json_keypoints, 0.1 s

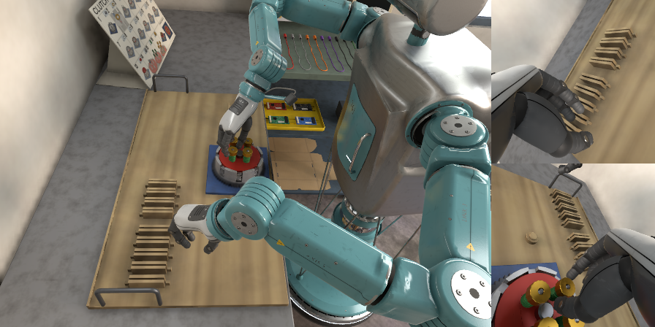R 468 58 962, 2 3 -100, 75 67 4, 16, tips 14 25 124, 16 68 126, 6 44 74. L 539 338 975, 0 1 -100, -90 44 0, 25, tips 15 -27 124, 24 -67 125, 6 -67 125. Base. Camera 508 676 1552, -8 -69 -72, -100 4 8
{"right": {"points": [465.3, 54.1, 1081.7, 454.5, 45.8, 961.1, 481.1, 69.5, 962.4], "thumb": [13.7, 25.2, 124.0], "index": [15.7, 68.2, 125.7], "middle": [6.2, 43.6, 73.9]}, "left": {"points": [539.1, 336.4, 1095.2, 519.1, 347.9, 975.3, 559.6, 328.0, 975.2], "thumb": [15.3, -26.7, 124.3], "index": [24.0, -66.8, 125.2], "middle": [6.3, -66.8, 124.9]}, "base": [0.0, 0.0, 0.000]}

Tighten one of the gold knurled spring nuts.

{"right": {"points": [465.1, 54.4, 1081.7, 455.8, 47.4, 961.2, 479.3, 68.4, 962.3], "thumb": [0.9, 29.4, 124.0], "index": [28.5, 64.6, 125.7], "middle": [6.1, 43.5, 73.9]}, "left": {"points": [539.1, 336.6, 1095.1, 518.9, 348.2, 975.2, 559.7, 328.0, 975.1], "thumb": [15.0, -26.4, 124.3], "index": [24.0, -66.9, 125.2], "middle": [5.8, -66.4, 124.8]}, "base": [-0.1, -0.1, 0.000]}
